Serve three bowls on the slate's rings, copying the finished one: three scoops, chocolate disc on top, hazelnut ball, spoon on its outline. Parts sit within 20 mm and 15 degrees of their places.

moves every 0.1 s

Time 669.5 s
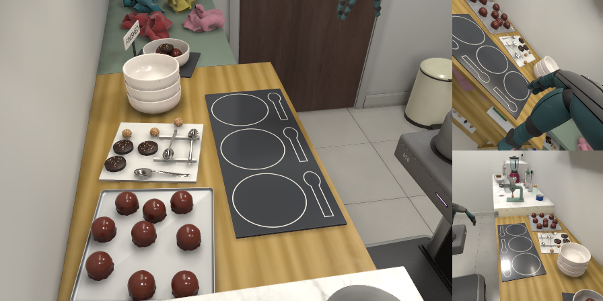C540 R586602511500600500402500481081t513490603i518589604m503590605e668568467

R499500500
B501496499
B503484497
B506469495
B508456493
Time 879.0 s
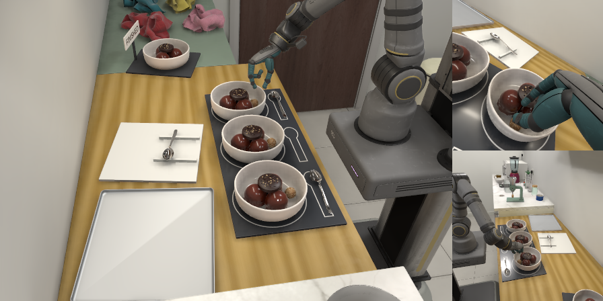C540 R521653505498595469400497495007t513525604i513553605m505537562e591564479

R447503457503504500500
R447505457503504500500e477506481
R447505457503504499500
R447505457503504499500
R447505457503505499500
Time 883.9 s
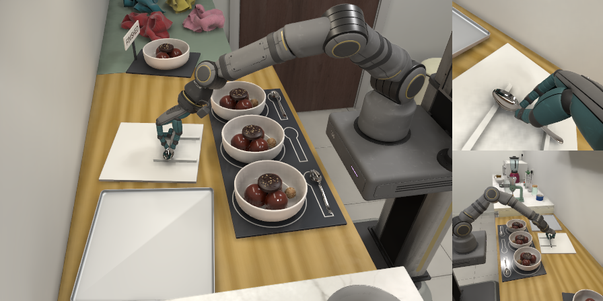C540 R462667457498598479400500509000t513532604i513548605m505537560e558588451

R501482501500501500500
R504472501500503500500
R509468502501506500500
R514471502501512500500
R518477503500518499500
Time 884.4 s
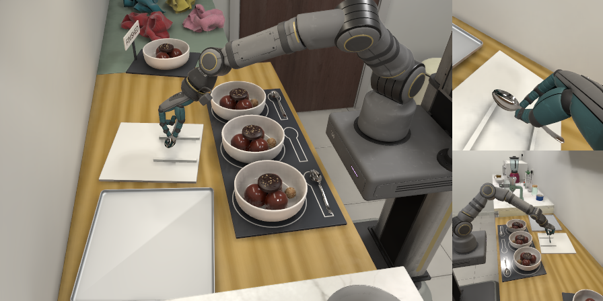C540 R464658457497598480401500515000t513532604i513548605m505537560e563584449

R520483504500522499500
R521488504500524500500
R522490504500524500500e526506467
R523492504500525500500e525510465
R524493505500524500500e524514465
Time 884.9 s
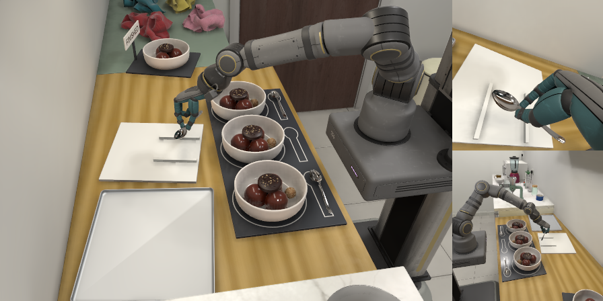C540 R474652459490598482413500550000t513532604i513548605m505537560e574584438

R524494505501524500500e523517467
R524495505501524500500
R524496504500525499500
R524497504500525499500
R524498504500525499500
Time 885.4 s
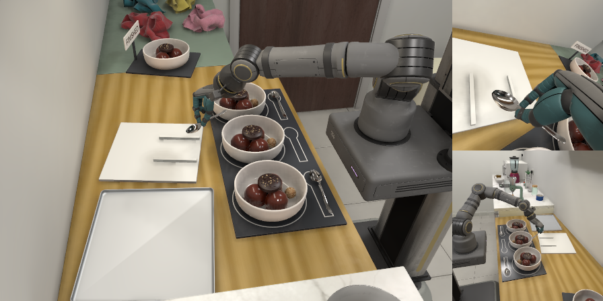C540 R484651460485598487435501576000t513532604i513548605m505537560e582591425

R524499505500524500500
R524498505500524500500
R524499505500524500500
R524499505500525499500
R524499504500524499500
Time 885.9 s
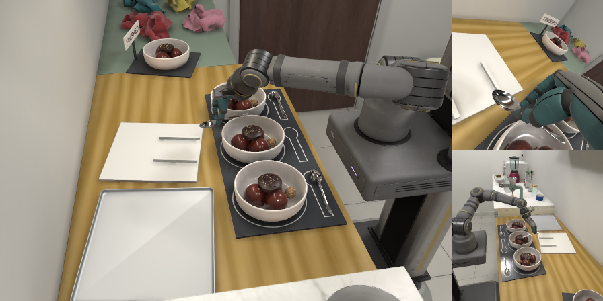C540 R494650462482598492466501594000t513532604i513548605m505537560e588600417

R524499504500524499500
R524499505500524499500
R524499505500524499500
R524499505500524500500
R524499504500524500500e502515494
